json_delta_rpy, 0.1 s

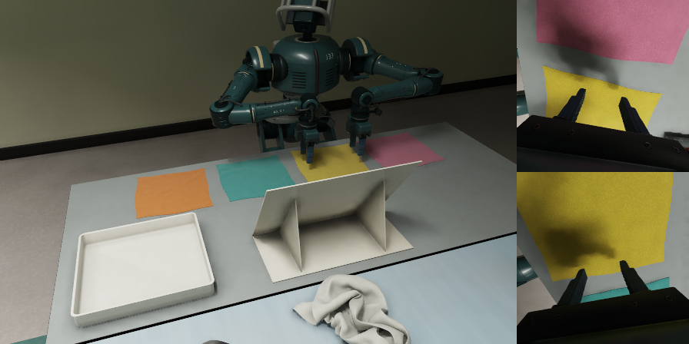R 360 -107 47, -1 -1 -100, 100 -1 -1, 60. L 361 95 49, 0 1 -100, 100 -1 0, 61. Base. Camera 1619 -577 807, -83 19 -53, 24 97 -2

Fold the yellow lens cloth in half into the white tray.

{"right": {"position": {"x": 0.4, "y": 0.2, "z": -5.7}}, "left": {"position": {"x": 0.5, "y": -0.7, "z": -6.0}}}
